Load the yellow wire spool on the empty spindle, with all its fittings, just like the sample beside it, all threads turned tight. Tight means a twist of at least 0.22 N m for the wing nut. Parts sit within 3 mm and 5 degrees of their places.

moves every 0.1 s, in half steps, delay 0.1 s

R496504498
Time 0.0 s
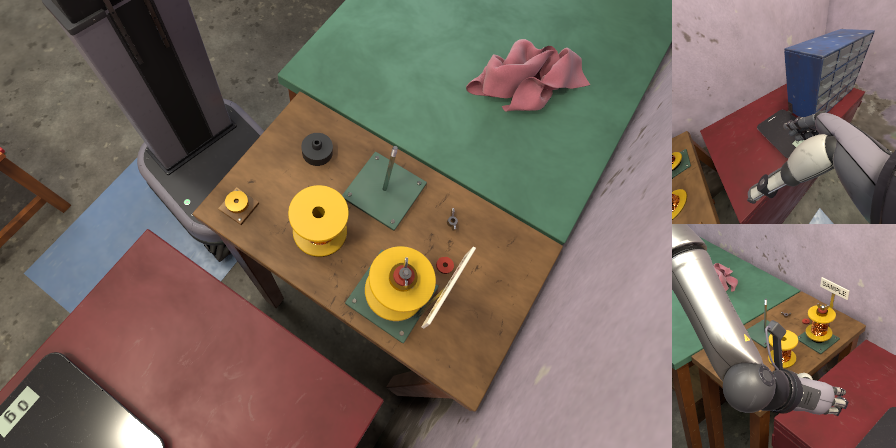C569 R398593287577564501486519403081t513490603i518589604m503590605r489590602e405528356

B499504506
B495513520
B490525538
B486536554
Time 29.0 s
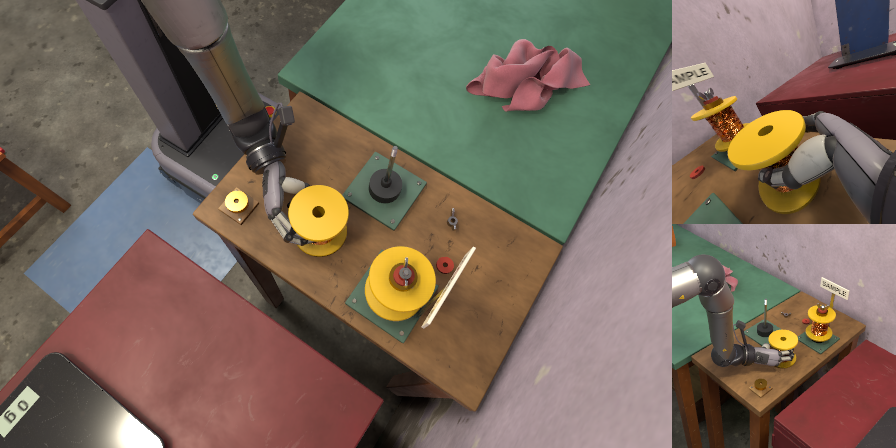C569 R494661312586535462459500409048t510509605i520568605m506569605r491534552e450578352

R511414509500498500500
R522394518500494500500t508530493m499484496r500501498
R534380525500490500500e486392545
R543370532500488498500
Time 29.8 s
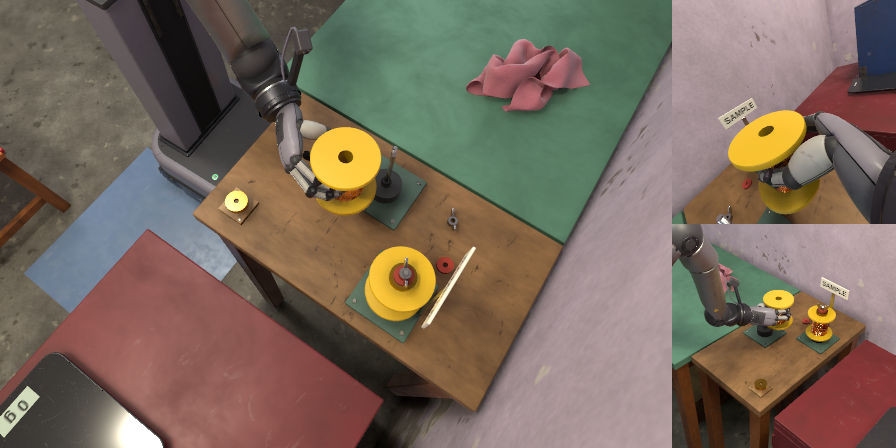C569 R505629319588534468466500406047t512509604i520568605m505569605r491536547e444552360

R581438558500492500500
R575466553
R562488546500496498500
R541504530
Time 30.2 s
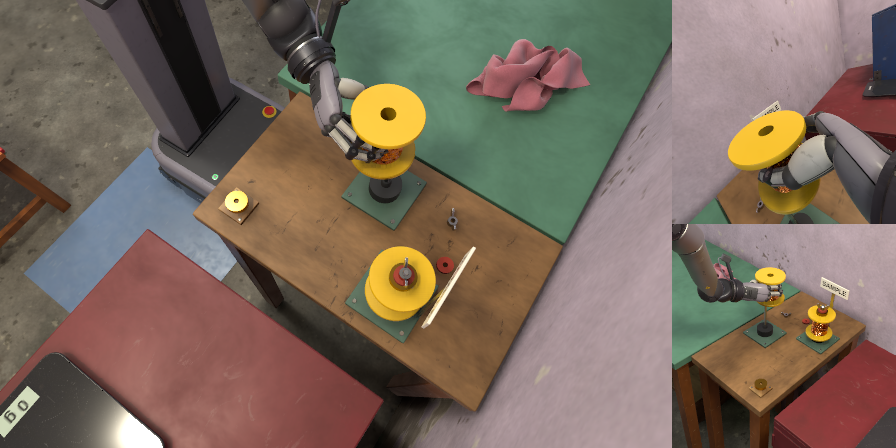C569 R518620328589535472470500405047t512509605i520568605m505569605r491536547e445545368

R520512518
R507516507
R500516502
hold
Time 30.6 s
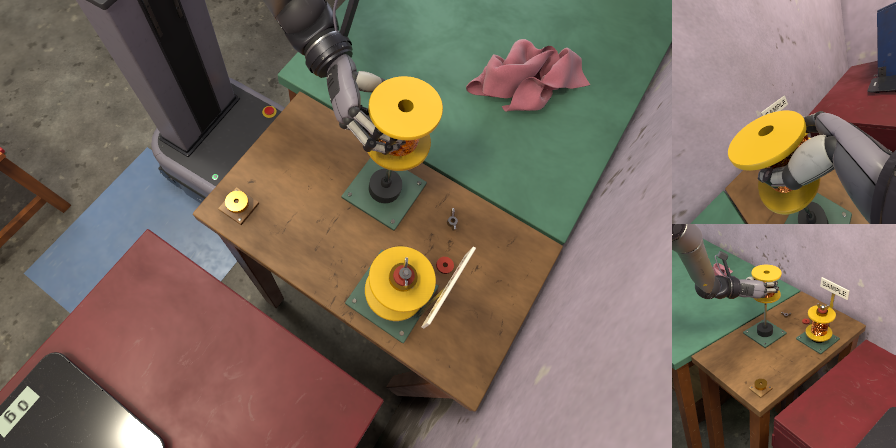C569 R522621331590534472470500404047t512509605i520568605m505569605r491536547e449547370

hold
hold
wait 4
R494496501
hold
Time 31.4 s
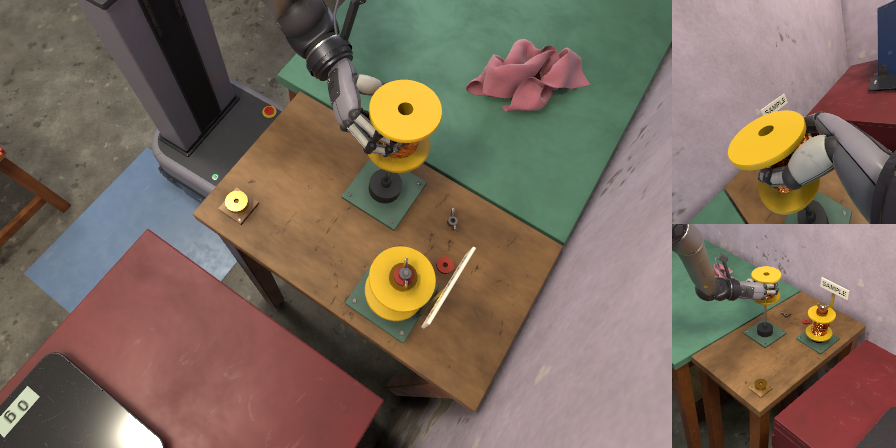C569 R523623331590534472470500404047t512509605i520568605m505569605r491536547e450548370

hold
R494498499
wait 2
R496508498502500502500
R496518498502500504500
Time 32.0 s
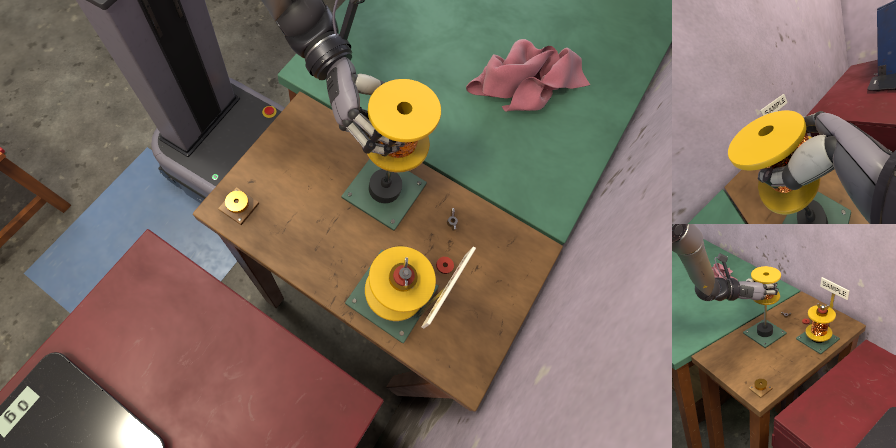C569 R522623331590534472470500404047t512509605i520568605m505569605r491536547e450548370

R496530498
R496538498
R496556500
R496574500
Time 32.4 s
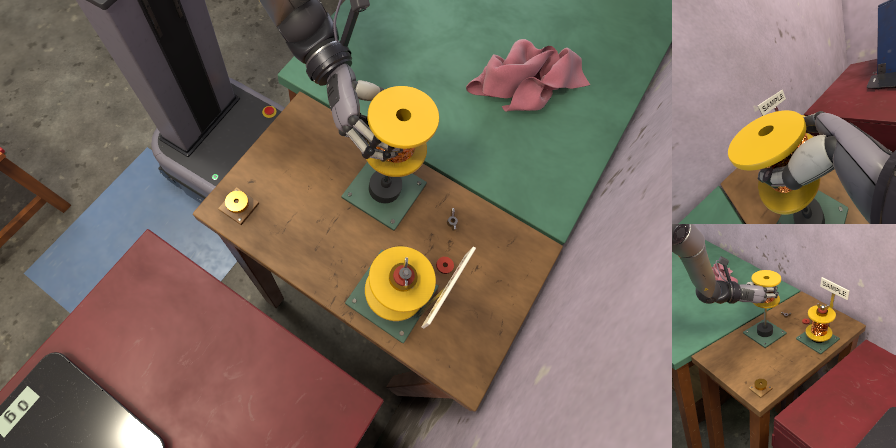C569 R522627331589536473470500404047t512509605i520568605m505569605r491536547e451550369

R496594500
R496604500e550584503
R494598499e546580506
R494584501
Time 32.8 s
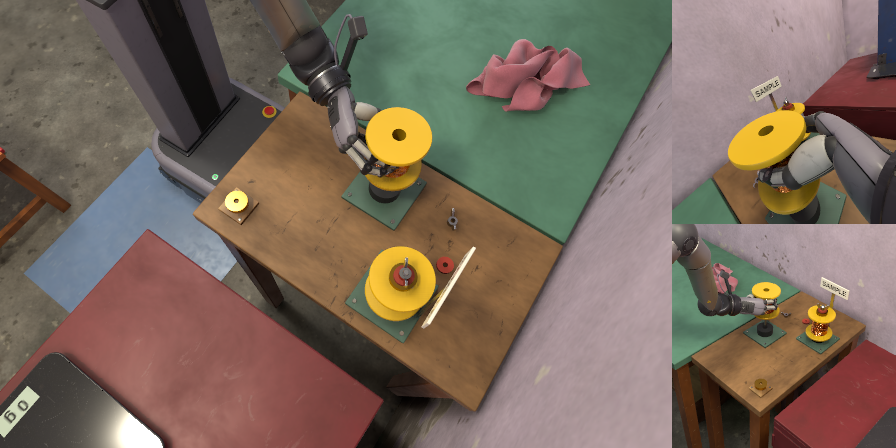C569 R522639331589536473470500404047t512509605i520568605m505569605r491536547e457560367

R494560501
R496544502
R496532500
R496526500
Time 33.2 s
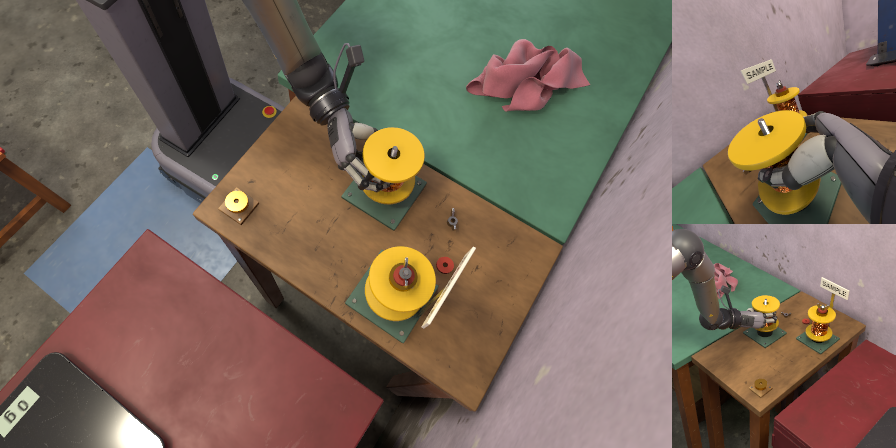C569 R522651331589536473470500404047t512509605i520568605m505569605r491536547e461570367

R496518500
hold
hold
hold
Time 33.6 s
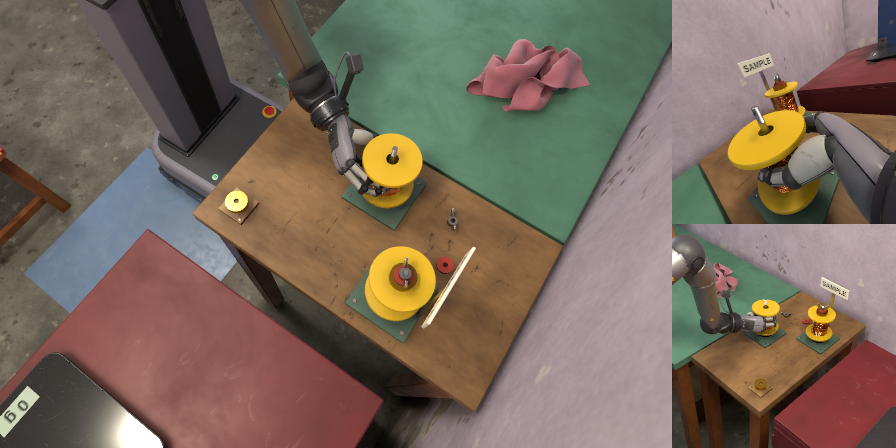C569 R522654331589536473470500404047t512509605i520568605m505569605r491536547e462573366

hold
R496502500t502516498i499492499m500492498
Rt499500500i499500500m500499500
Rt500499500i500502500m500501500
Rt500498500i500503500m500503500
Rt500497500i500503500m500504500
Rt500492500i500507500m500508500r500499502
Rt500486499i500515500m500515500r500499504
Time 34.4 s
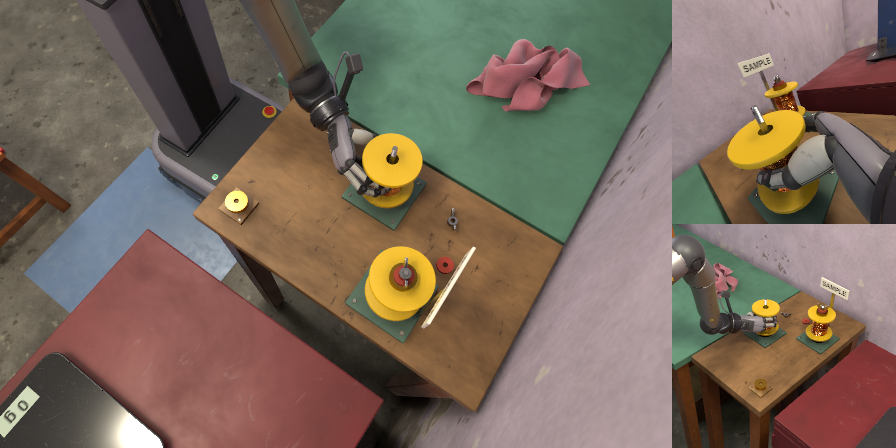C569 R522654331589536473470500404054t512506605i520572605m505572605r491536547e462573366

Rt500485498i500516499m500515500r500499504
Rr500499505
Rt500495499r500499504
Rr500500504
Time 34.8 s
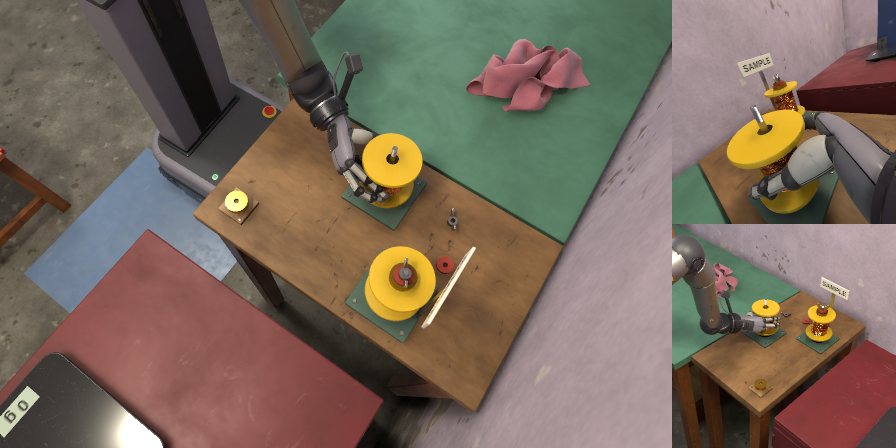C569 R522654331589536473470500404081t512491603i520588605m505588606r491534552e462573366

Rr500500502
hold
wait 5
R488496501
R469490507
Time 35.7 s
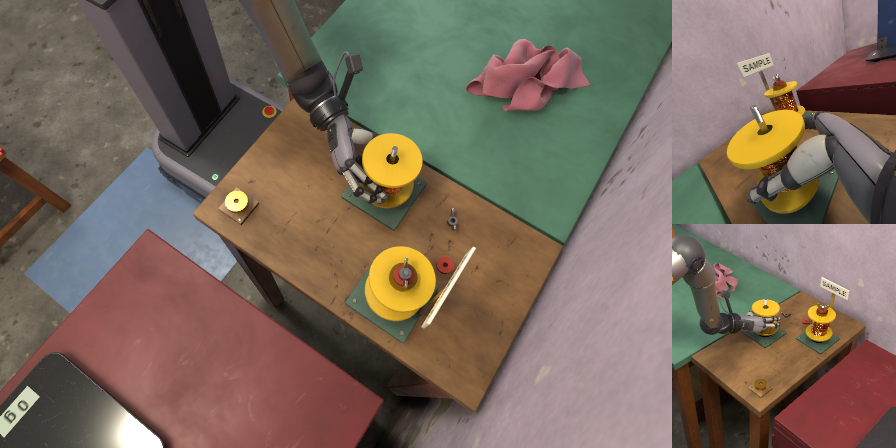C569 R522654331589536473470500404081t512489603i520589604m505589605r491534555e462573366

R440480514
R414472520
R396470518504502504500
R391476510509510515500
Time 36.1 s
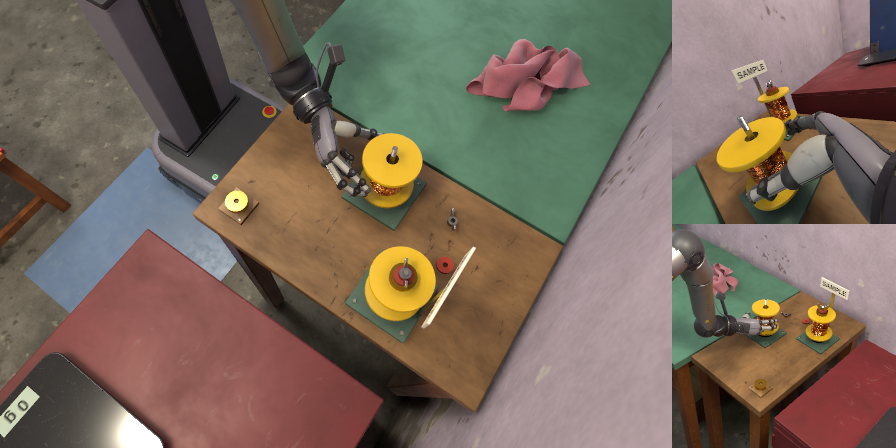C569 R514651334589536473470500404081t512489603i520589604m505589605r491534555e460569365

R390486500514516523500
R392496490517522532500
R391502484519524534500
R391506480521526536500
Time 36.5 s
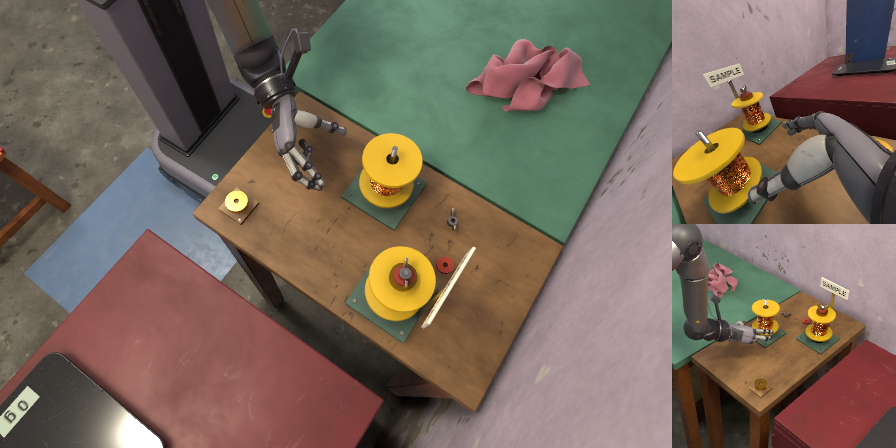C569 R497649334582549469463503407081t512489603i520589604m505589605r491534555e454560364

R392506478521526538500
R394508478521526538500
R396508478521526538500e478452520
R396508478521526538500
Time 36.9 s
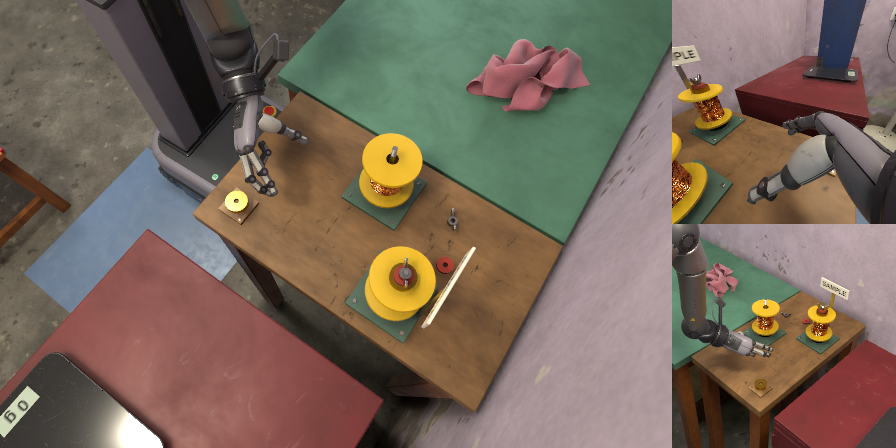C569 R480651330566567465450504414081t512489603i520589604m505589605r491534555e447552362

R404512477521526536500
R414520478519526534500
R432530480515520528500
R454540482
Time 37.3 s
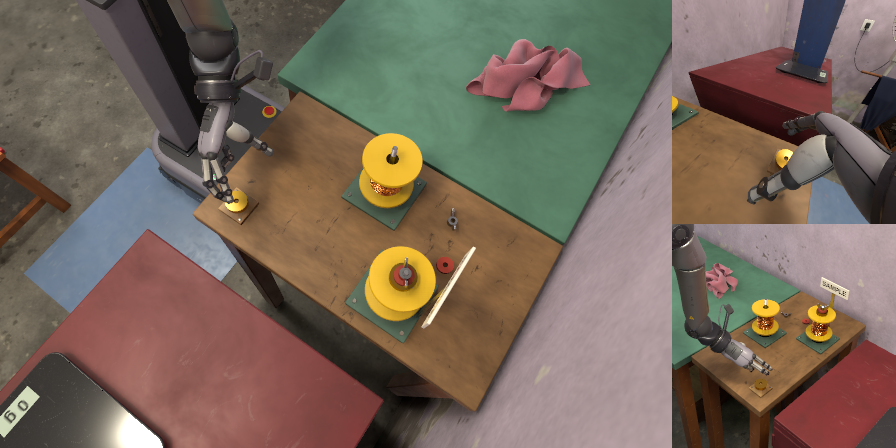C569 R465653327547581465438502421081t512489603i520589604m505589605r491534555e443547363

R473538487
R487528491
hold
R496508498
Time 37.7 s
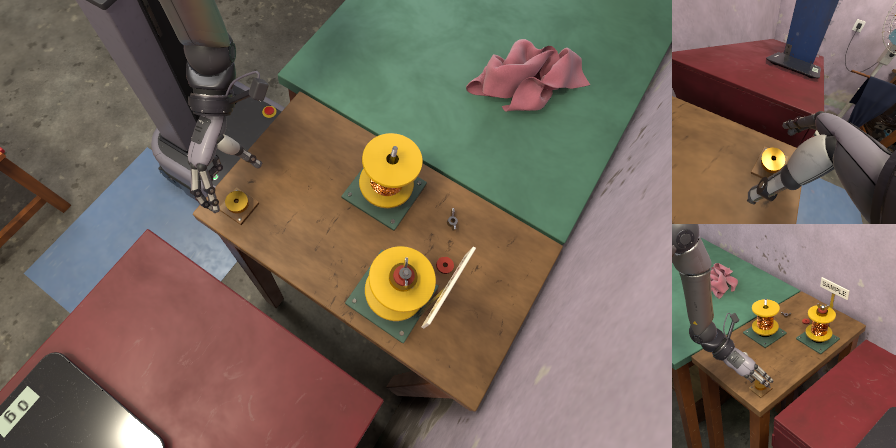C569 R461658326541585466435500424081t512489603i520589604m505589605r491534555e444550362

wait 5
R500504498
hold
hold
hold
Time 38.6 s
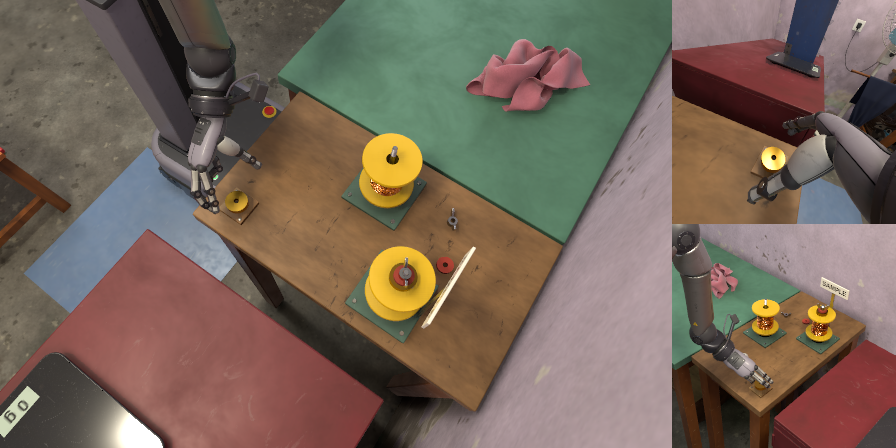C569 R461658326541585466435500424081t512489603i520589604m505589605r491534555e445551361

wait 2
Ri498500500m499488500
Ri495500500m499463489
Ri494500499m500451469
Ri495500499m501463461
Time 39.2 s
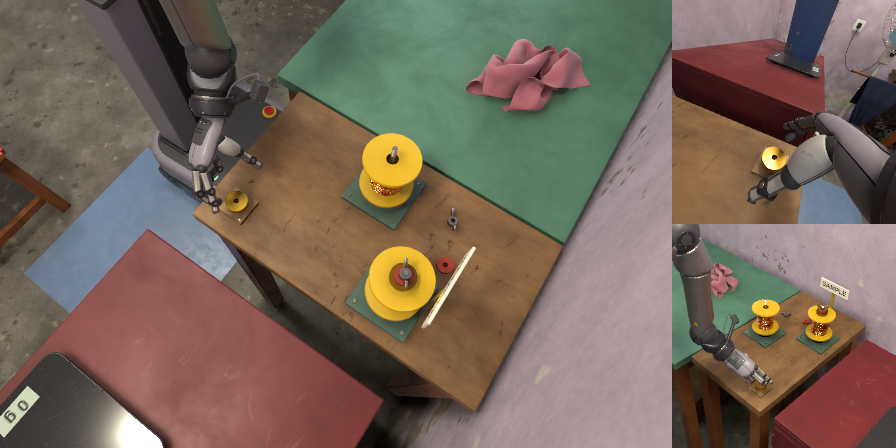C569 R461658326541585466435500424075t512489603i517589604m504565601r491534555e445551361

Rm501482471
hold
Ri499500500m500498494
Rm500500495
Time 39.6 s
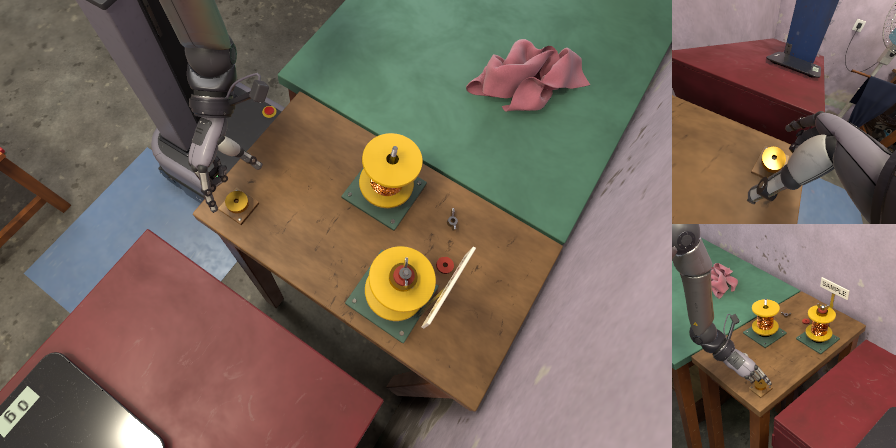C569 R461658326541585466435500424061t512489603i513589603m505537567r491534555e445551361

hold
hold
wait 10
R491520491t500510502i500490502
R485538485i500489502
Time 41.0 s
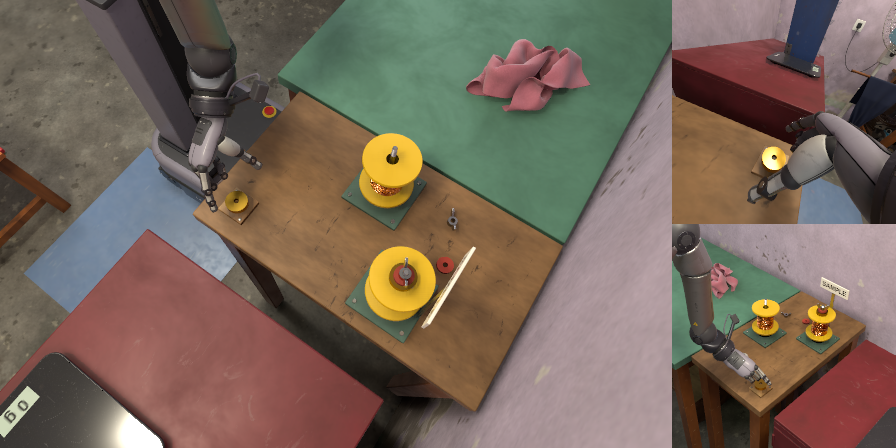C569 R461658326541585466435500424061t512489603i513589604m505537562r491534555e445551361

R484552482t500509501i500490501
R487552485t500505500i500495500
R493538491t500503500
R496522496t500502500i500496500
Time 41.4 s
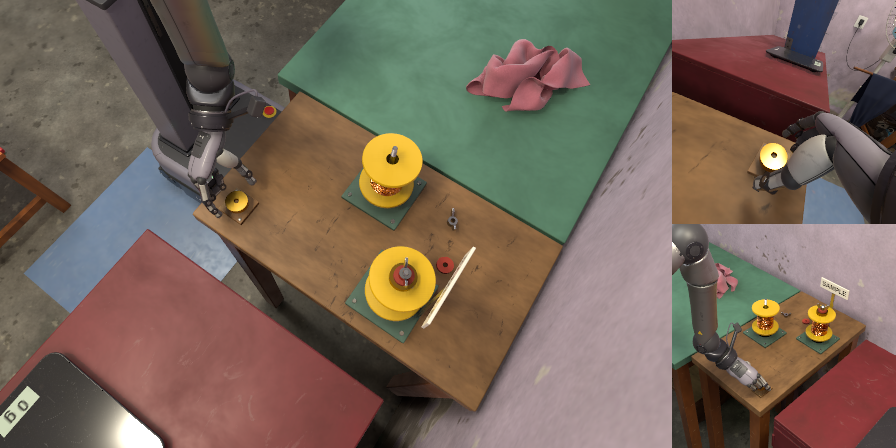C569 R459665323541585466435500424044t513500605i513577605m505537562r491534555e446557358

Rt500502500i500500501
Ri500501500
hold
hold
Rt500504500i500495500
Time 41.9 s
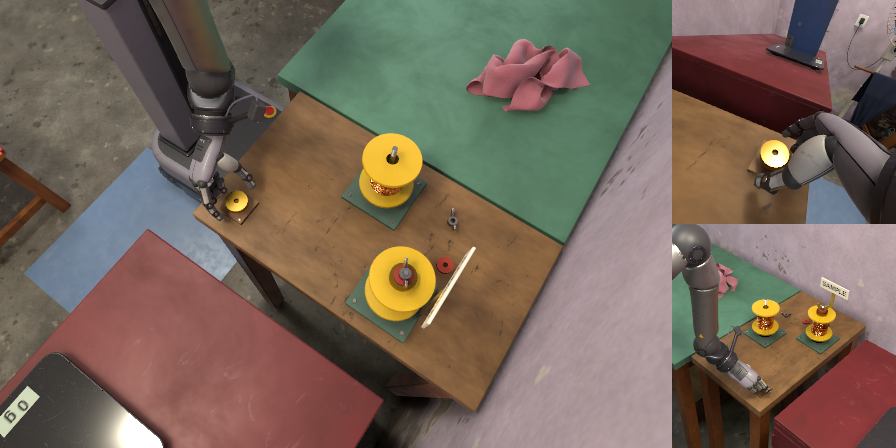C569 R459667323541585466435500424042t513502605i513577605m505537562r491534555e447559357

hold
Rt500504500i500494500
Rt500503500i500495500
Rt500503500i500495500
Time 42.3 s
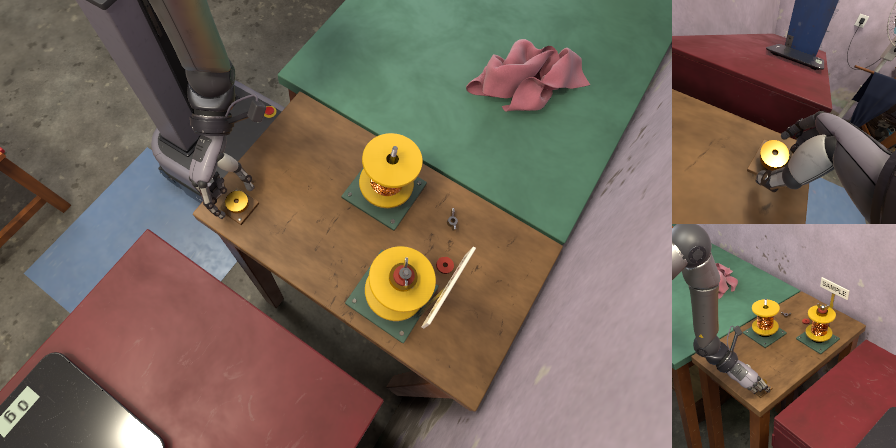C569 R459667323541585466435500424036t513506605i513571605m505537562r491534555e447559357

Rt500503500i500495500
Rt500503500i500495500
Rt500504500i500495500
Rt500504500i500495500
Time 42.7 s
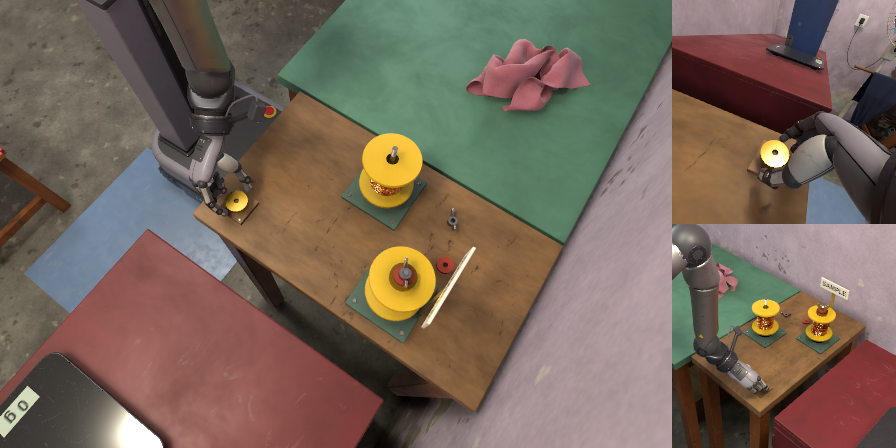C569 R459667323541585466435500424029t513509605i513565605m505537562r491534555e447559357

Rt500504500i500495500
Rt500504500i500495500
Rt500504500i500495500
Rt500500499i500499500
Rt500506499i501493498
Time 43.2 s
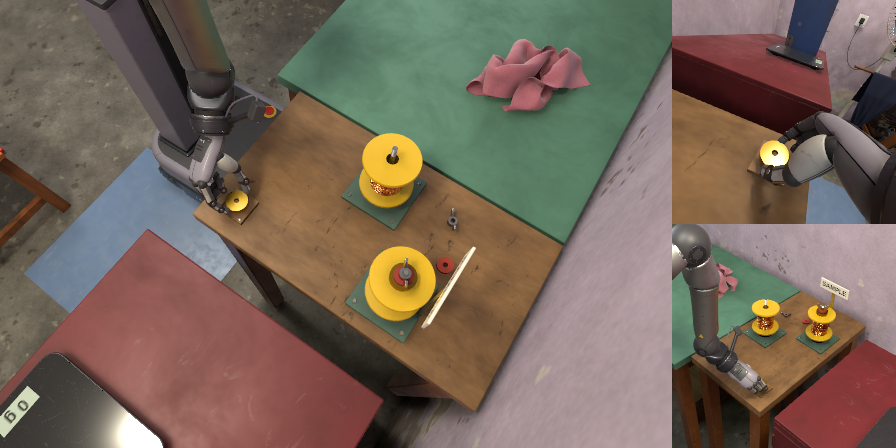C569 R459667323541585466435500424023t513513605i513561606m505537562r491534555e447559357

Rt501513498i502487497m500500497r500500498
Rt501518497i502482495
R498500500r500500497
R498496500t501517496i502482495m500500497
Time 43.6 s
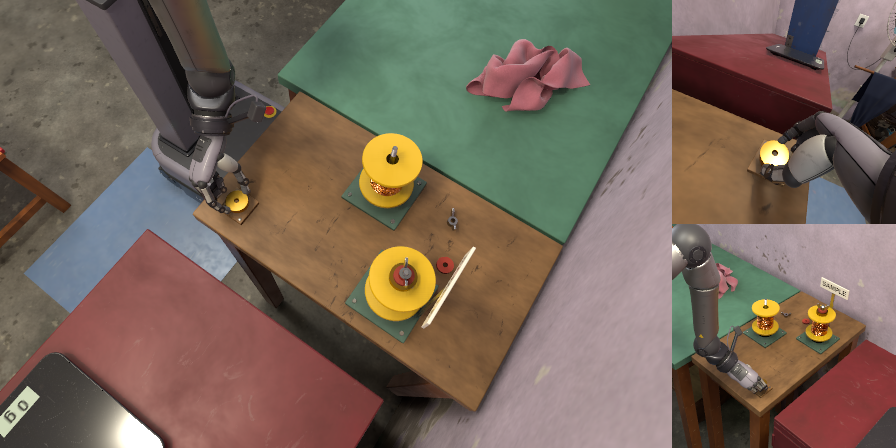C569 R459667323541585466435500424021t513515604i513559605m505537560r491534554e447559357

R498484498r500500498
R498466498m500500497r500500498
R510440499500498500500t502517497m500500497r500500498
R528416503500492500500
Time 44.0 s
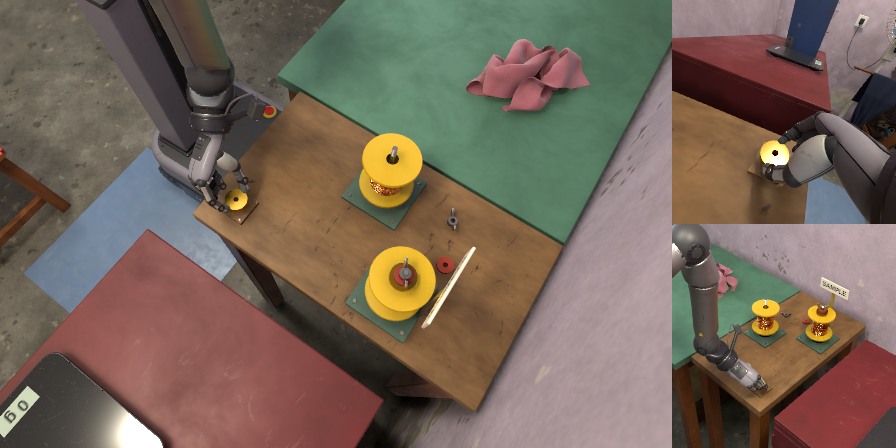C569 R459665323541585466435500424020t512515604i513559605m505537557r491534551e446557358

R558406505500484500500m500500498r500501498
R589410510500474500500
R613418513500466500500i502483495m500501498r500501498
R627426512500462500500
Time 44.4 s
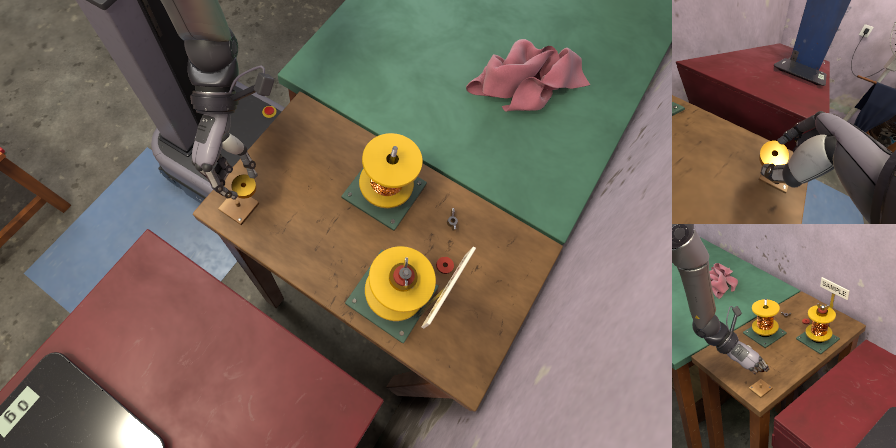C569 R466652324543585468440500420021t512515604i513559605m505537554r491535549e443546365

R633428515500460500500
R635430515500460500500r500501499
R635428515500460498500
R635430515500460498500
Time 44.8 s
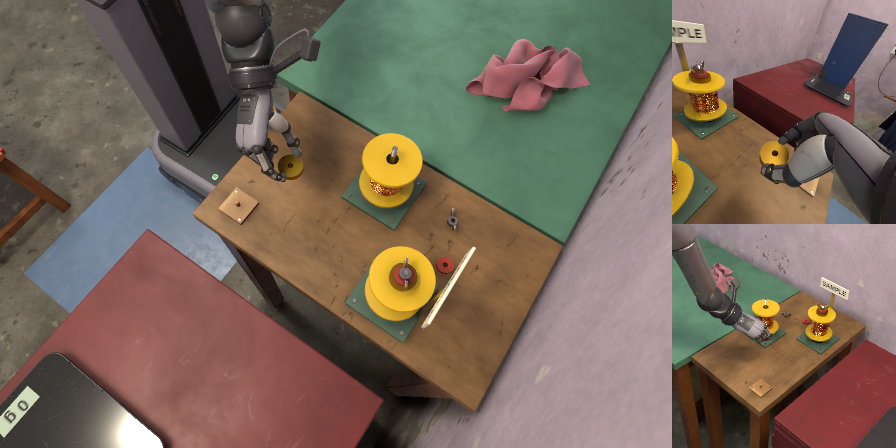C569 R486640327548585477457500410021t513515604i512559605m505538553r491535548e443540374

R631434514500462498500
R625442514500464498500
R613456513500472498500
R599474511
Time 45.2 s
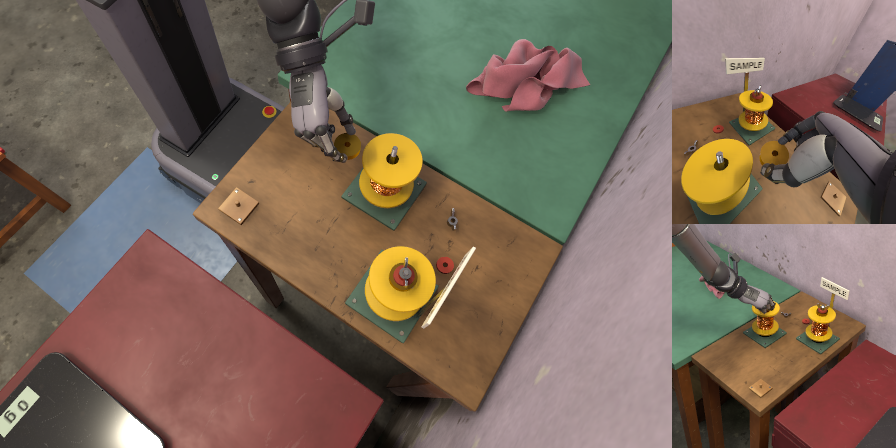C569 R507630329551585488476500403021t513515604i512559605m505538553r491536547e445538379

R575494509500490500500
R550508505
R526516502
R510520501
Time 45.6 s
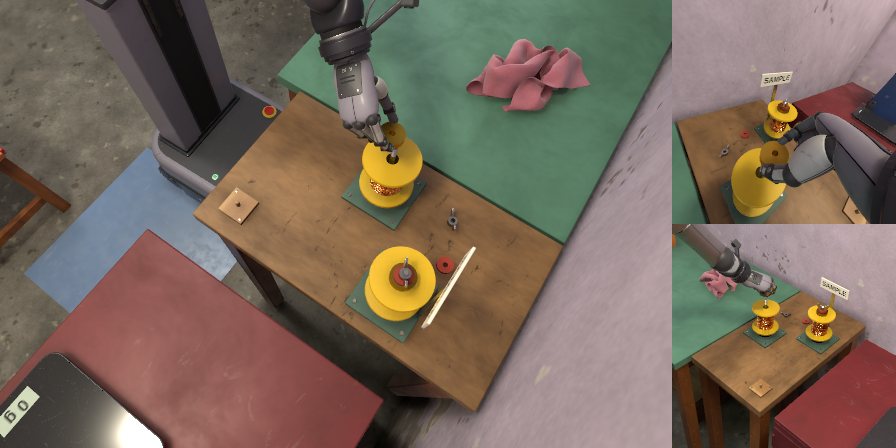C569 R521627331552585492484500401021t513515604i512559605m505538553r491536547e449541379

R502518500
R498514500
hold
hold
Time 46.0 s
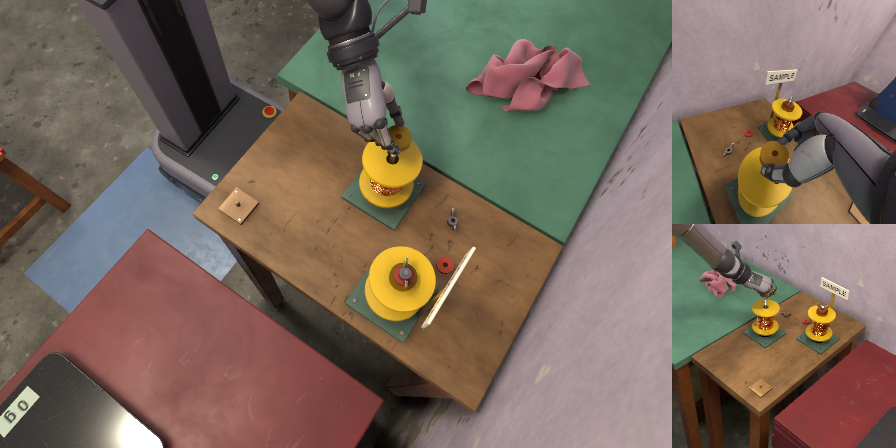C569 R522630331552585492484500401021t513515604i512559605m505538553r491536547e451543378

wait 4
R496500498
hold
hold
R494504497
R494510497
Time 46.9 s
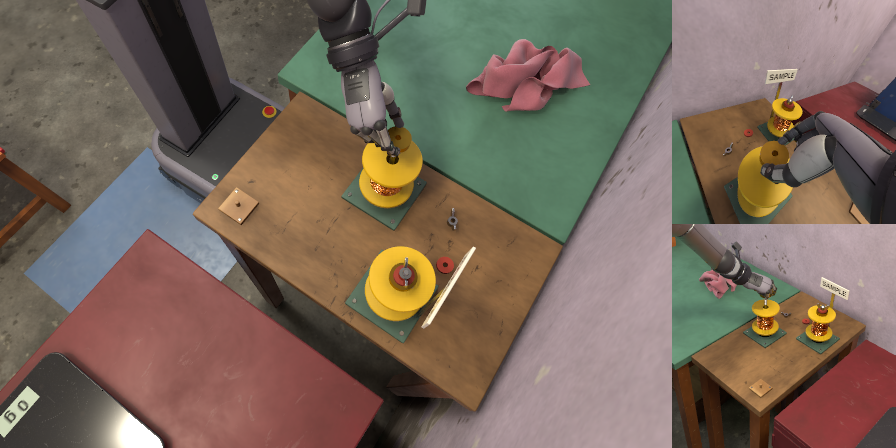C569 R522630331552585492484500401021t513515604i512559605m505538553r491536547e451543378

R494512497
R494514497
R496512498
R496512498
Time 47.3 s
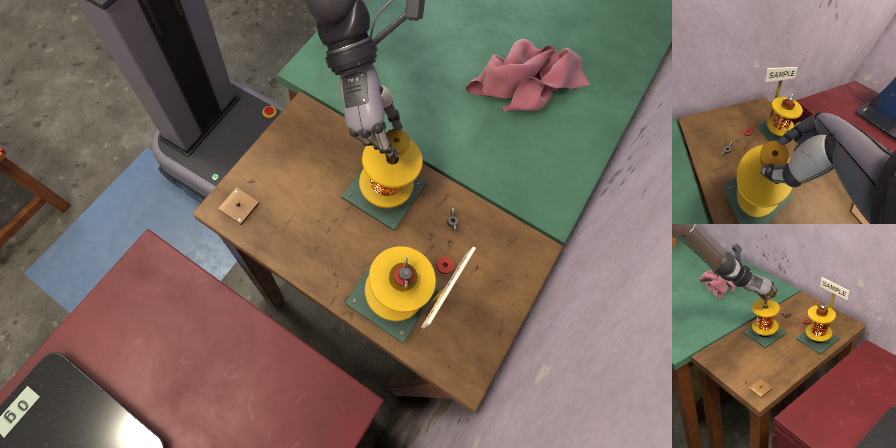C569 R522632331552585492484500401021t513515604i512559605m505538553r491536547e452544378

R496516498
R496520500
R496530500
R496536500
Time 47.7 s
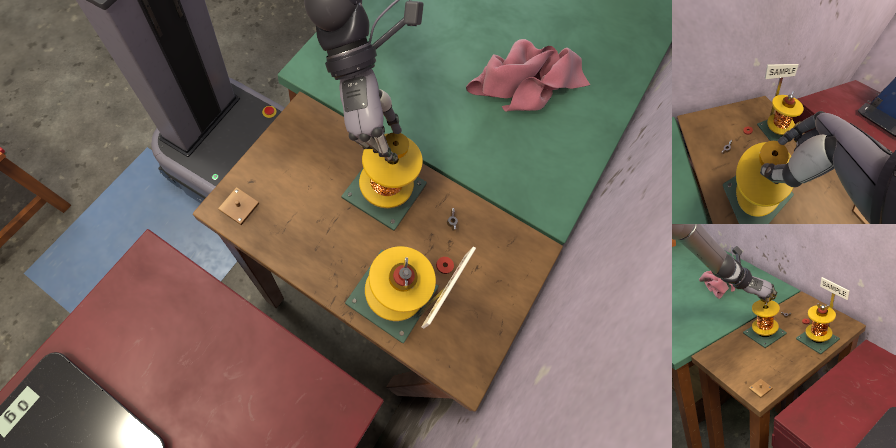C569 R522634331552585492484500401021t513515604i512559605m505538553r491536547e453545378

R496538498
R496536498
R496532498
R496526500
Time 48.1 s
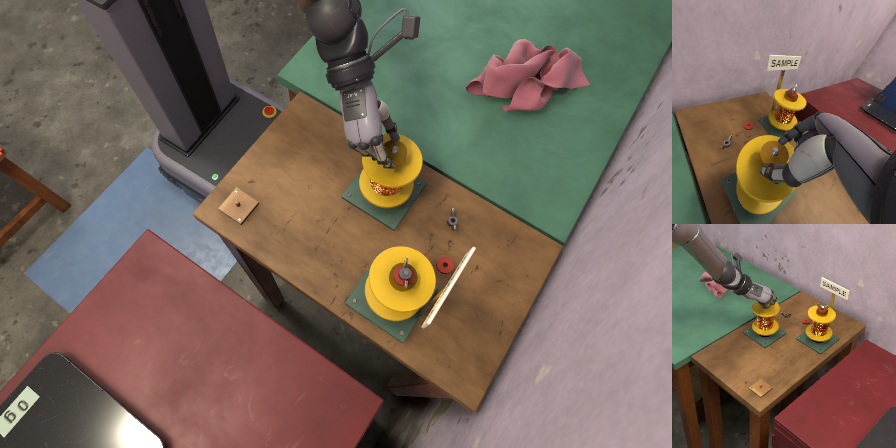C569 R522639331552585492484500401021t513515604i512559605m505538553r491536547e455548377

R496518500
hold
hold
hold
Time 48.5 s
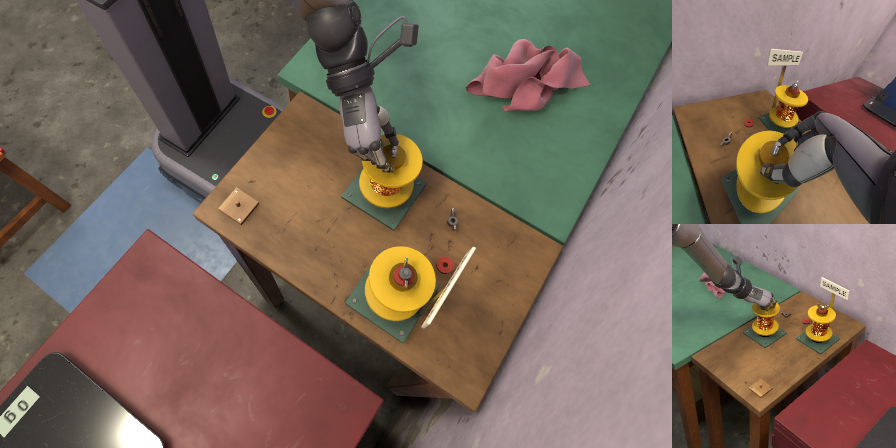C569 R522642331552585492484500401021t513515604i512559605m505538553r491536547e456550377

Rt500517497
Rt500514498i502490499
Rt500501501i501505502m500499503r500500501
Rt500488501i500517501m500498506r500499504
Rt500476499i500528498m500500506
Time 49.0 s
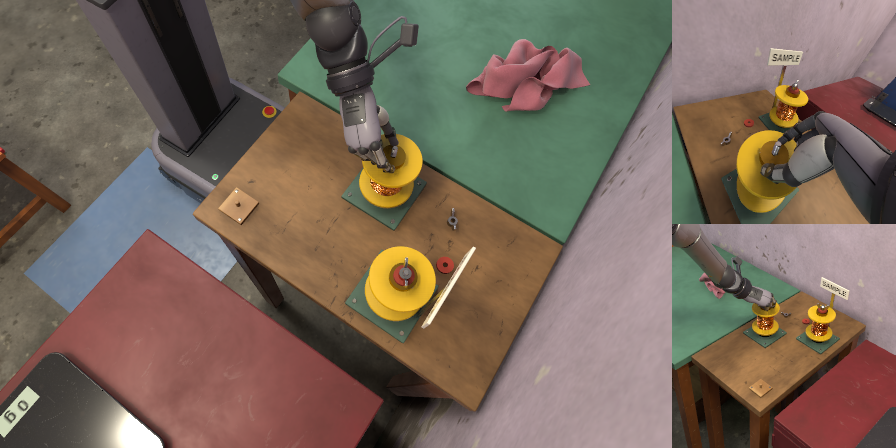C569 R522642331552585492484500401022t512515605i513560606m505538553r491536547e456550377

Rt501479499m500500505r500499505
Rt500486498m500500505r500499505
Rt500493498
hold
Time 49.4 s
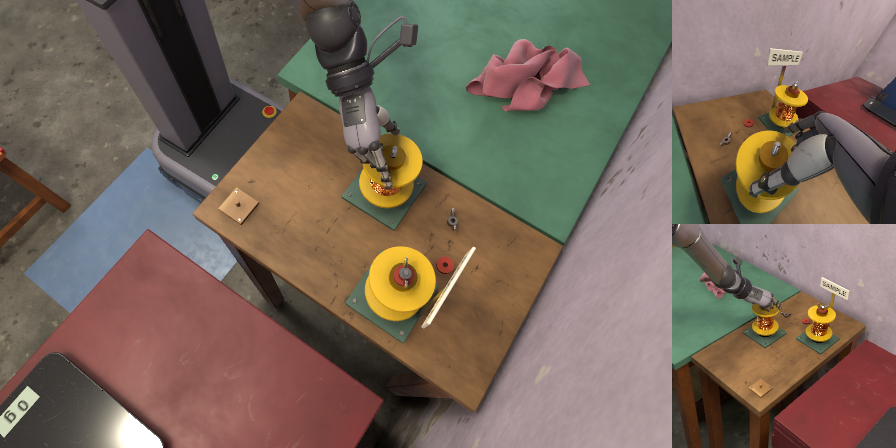C569 R522642331552585492484500401057t513493604i513588604m505537560r492535553e456550377

R496500498t500505500i500496501
R496482498t500511498i500490498
R496462498500498500500t500514493i500489495e492476525
R498454500498490504500t500513487i500487487e488470525
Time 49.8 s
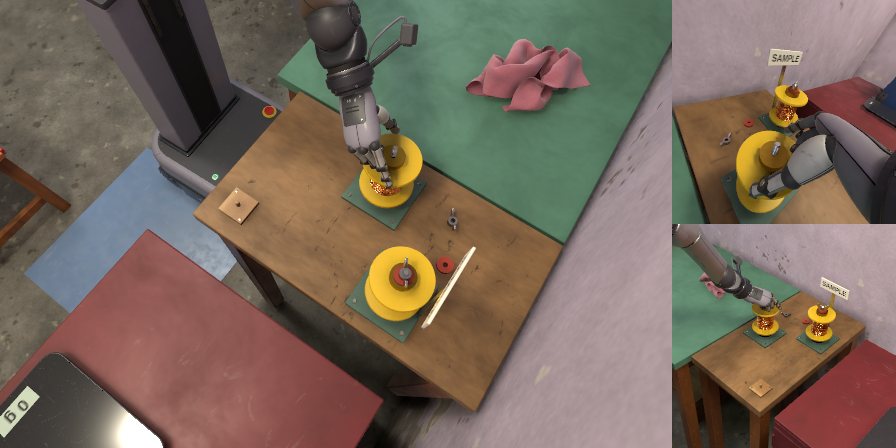C569 R522641331552585492484500401052t513496604i513583605m505536562r492534555e456550377

R498458500495480510500t500511488i500490488
R500470498495472516500t500503498i500498499
R500482496492464521500t500504499i500496499m500500498r500500499
R500488496492460523500t500500499i500501499m500501500r500500501
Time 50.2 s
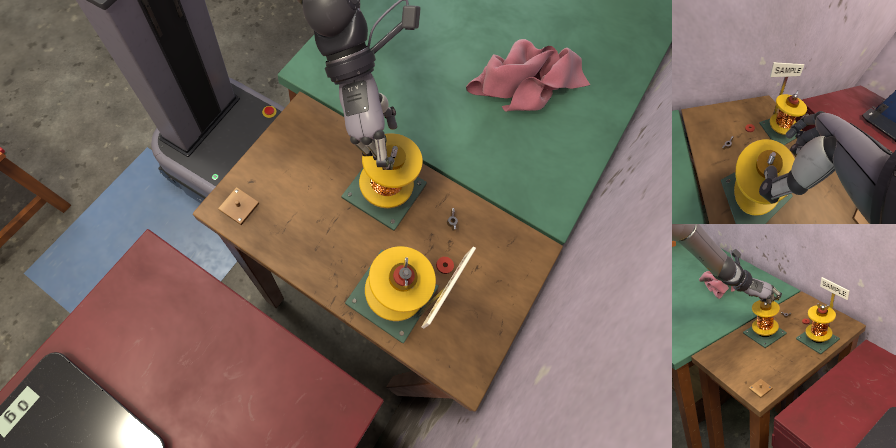C569 R522635331549587494492498400031t513510592i513569593m505536562r492534555e453546378

R500492496492458525500t500504497i501495496m500500499r500500499
R500492498492458525500t500507497i501493497m500500497r500500498
R500492498492458523500t500509499i501491498m500500497
R500492498492458523500t500500499i500500499m500500501r500500501
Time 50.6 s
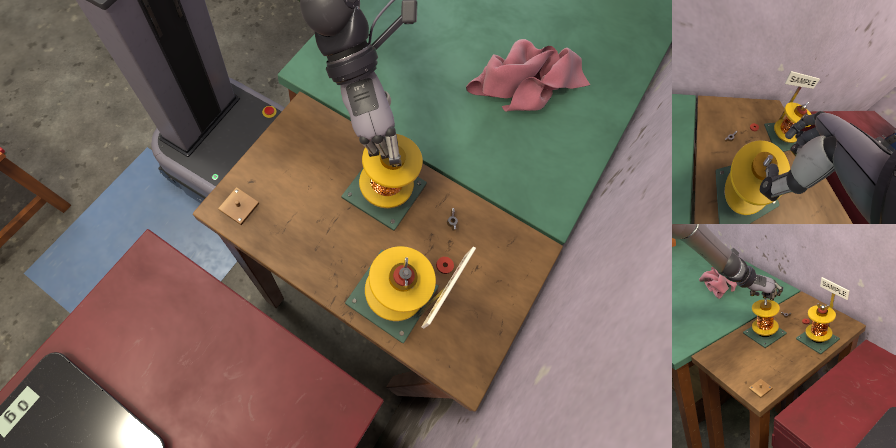C569 R522633330538593500514494401026t513513591i514566592m505537561r492534554e451545377

R500494498492456523500t500496500i499504500m500500503
R500494498492456525500
R502494498492456525500
R502494498492458525500i500501500
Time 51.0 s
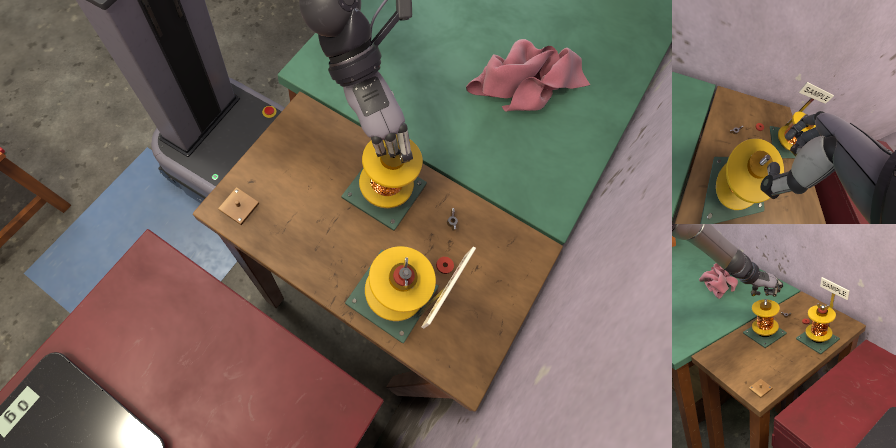C569 R522632330526597503536493407025t513513591i513566591m505537562r492534555e448544372

R502494498492458525500
R500496500492458525500
R500496500492458525500
R500496500492462521500
